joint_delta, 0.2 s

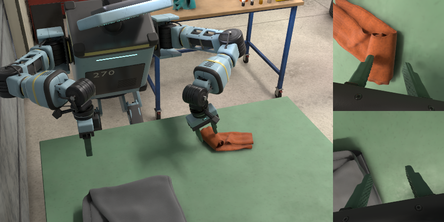R joints 133 33 -89 83 95 -95 -36, 598 -194 164, 9 -1 -100, -99 6 -9, 61. L joints 137 38 -114 97 93 -91 62, 536 268 54, -3 30 -95, 10 -95 -30, 54. Torso joints 350. Base. Camera 1702 -267 1091, -77 24 -59, 30 95 0

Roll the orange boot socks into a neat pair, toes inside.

L490500498500492509504502
